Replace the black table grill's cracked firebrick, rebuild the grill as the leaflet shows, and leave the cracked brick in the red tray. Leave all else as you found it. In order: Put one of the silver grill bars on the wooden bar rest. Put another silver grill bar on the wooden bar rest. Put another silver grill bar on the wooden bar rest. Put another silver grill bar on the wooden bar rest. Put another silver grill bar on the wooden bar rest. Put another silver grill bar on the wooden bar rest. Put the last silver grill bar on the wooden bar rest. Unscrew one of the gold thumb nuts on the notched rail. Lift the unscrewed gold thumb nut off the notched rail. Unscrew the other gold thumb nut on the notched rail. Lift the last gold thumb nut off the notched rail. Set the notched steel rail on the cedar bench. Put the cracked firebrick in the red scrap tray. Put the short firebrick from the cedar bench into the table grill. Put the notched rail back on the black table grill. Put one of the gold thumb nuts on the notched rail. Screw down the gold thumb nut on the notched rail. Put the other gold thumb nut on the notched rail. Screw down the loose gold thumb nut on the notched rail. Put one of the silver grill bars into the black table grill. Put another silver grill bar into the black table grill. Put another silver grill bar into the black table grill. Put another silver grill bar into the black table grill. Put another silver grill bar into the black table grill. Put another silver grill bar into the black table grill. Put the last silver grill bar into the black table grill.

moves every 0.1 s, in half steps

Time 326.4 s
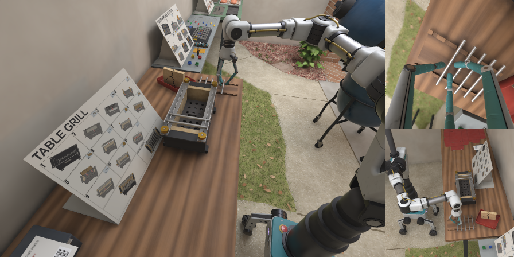C545 R545641485500600499402500520025t500481699i516509700m483510700e635564463

hold
R501494496
hold
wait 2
R499508496500502500500e492498499
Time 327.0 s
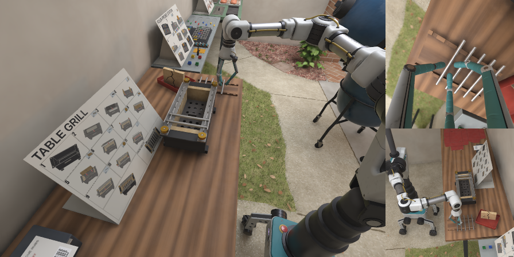C545 R545641485500600499402500520025t500481699i516509700m483510700e635564463

R498520495
R498528495
R499528497
R501518498
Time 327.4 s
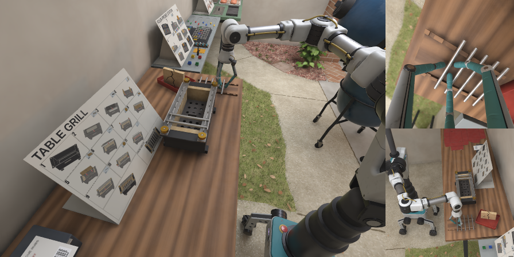C545 R545645484500600499402501521025t500481699i516509700m483510700e635564463

hold
R501500496
hold
hold
Rt500503500i497498500m503498500
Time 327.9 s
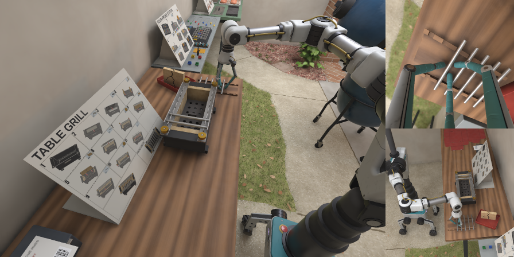C545 R545646484500600499402500521025t500481699i516509700m484509700e635564463

Rt500505500i495497500m505497500
Rt500505500m505497500
Rt500505500i495497500m505497500
Rt500499500i495497500m505497500
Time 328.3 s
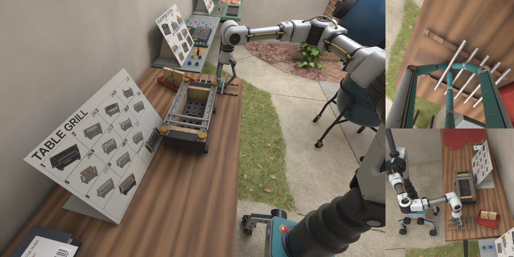C545 R545646484500600499402500521013t500486700i510506700m489506700e635565463

Rt500499500i495497500m505497500
Ri500500499m506496499
Rm506496499
Rt500503499i496497499m503498499
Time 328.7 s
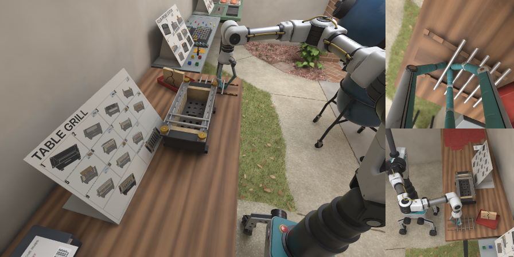C545 R545646484500600499402500521009t500484700i509506699m495504700e635565463

Rt500507498i491494498m507495497
hold
Rt500507498i493495497
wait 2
R501478498
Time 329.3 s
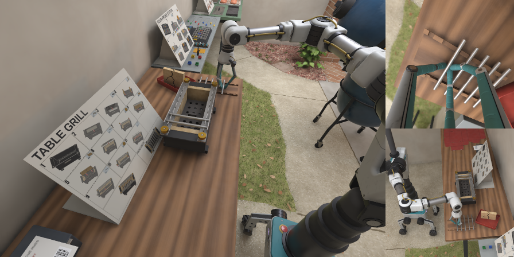C545 R545646484500600499402500521005t500485700i505504699m495503700e635565463

R501460496
R498432493
R495412483500496500500
R485392465503484499500e485466495
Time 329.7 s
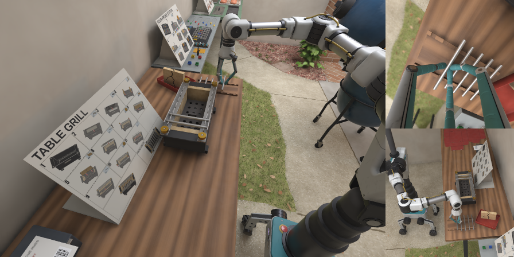C545 R544637484500600499402500521005t500485700i505504699m495503700e635562463

R473378444503470499500e475458493
R464370423503452499500e467452486
R458374411503438499500
R450400391504428499500
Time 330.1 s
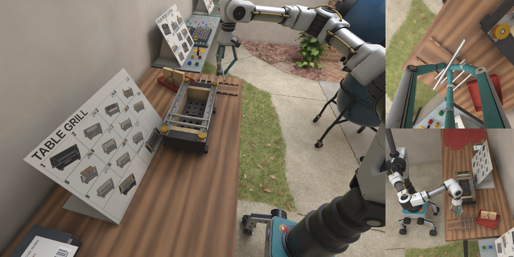C545 R539617473500600501400500496005t500485700i505504699m495503700e630555461

R442428375504426499500
R436460363504424501500e440474479
R432480357502424501500
R431492354501424503500
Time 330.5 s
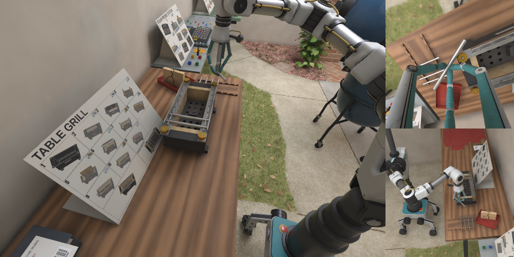C545 R530608455499600503409500459005t500485700i505504699m495503700e620549458

R431496352501426503500
R431498352503426503500e422490464
R431496352502426505500e421488459
R431496352501426504500e419492454
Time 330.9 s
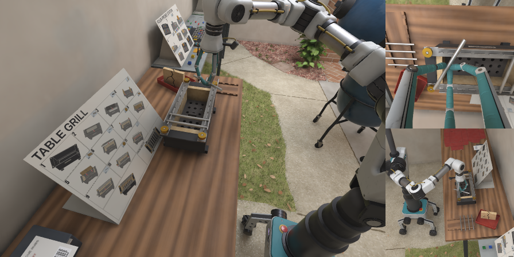C545 R517608430496600504435501424005t500485700i505504699m495503700e606547451

R433496355501428504500e418494450
R437500361501438504500e417500447
R441504373501452504500e428498447
R458514404499472502500
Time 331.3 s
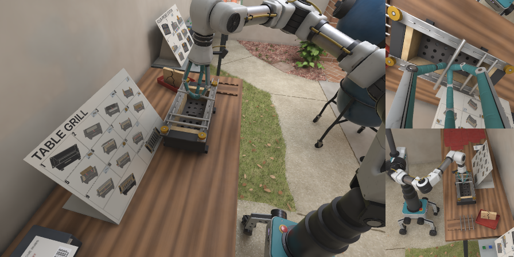C545 R504608403492600502473500404005t500485700i505504699m495503700e592546442

R473526437499486502500
R485522469
R496512486
R500502494
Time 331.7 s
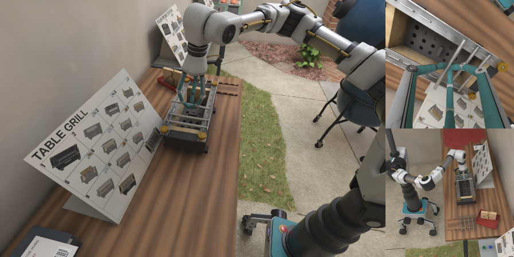C545 R500612396492600502479500402005t500485700i505504699m495503700e587547439

hold
hold
hold
R503504497
R505512498501500503500
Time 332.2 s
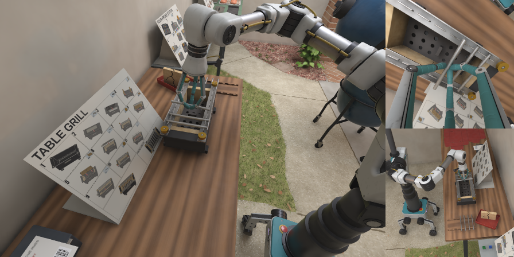C545 R500613395492600501479500402005t500485700i505504699m495503700e587548439

R508516496
R510514495
R508512494499500497500
R503512497498500493500
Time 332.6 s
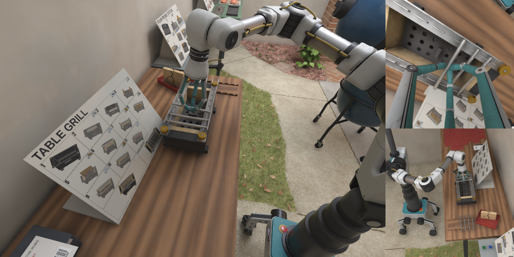C545 R501616395491600502479500402005t500485700i505504699m495503700e588549440

R499512497498500489500
R499512497498498489500
R499508497499500491500
R499504497498500493500
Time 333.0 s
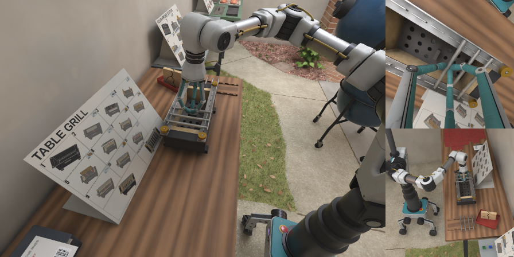C545 R501618395497600500480499402005t500485700i505504699m495503700e585550438

R501502498499500496500
hold
hold
hold
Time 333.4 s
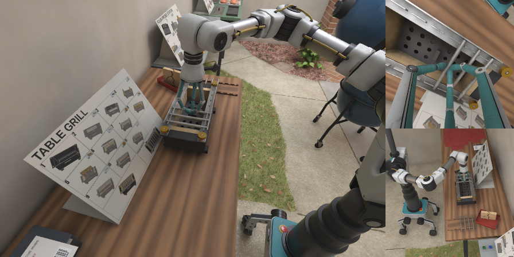C545 R501619395499600500480499402005t500485700i505504699m495503700e584551437

R501496496
hold
Rt500503499i497498499m503498499
Rt500501500i499500500m500500501
Rt500499500i501500500m499500500
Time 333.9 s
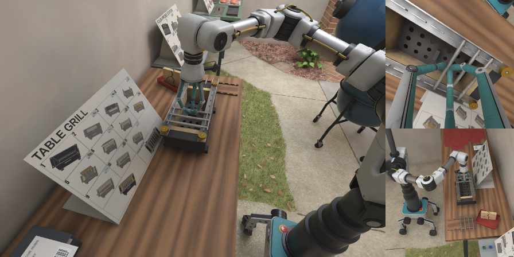C545 R501619395499600500480499402007t500484700i505504700m494504701e584550437

R501496498t500498500i502500500m499501500
R501496498t500498499i502501499m498501499
Rt500497500i503501500m497501500
Rt500494500i509505500m490505500
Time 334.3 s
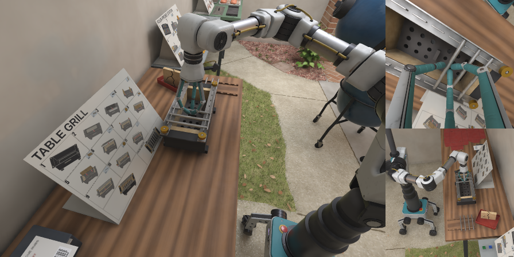C545 R501618395499600500480499402013t500481700i508505699m491505700e584550437

Rt500497500
Rt500500499i506503500
Rt500503500
Rm500500499
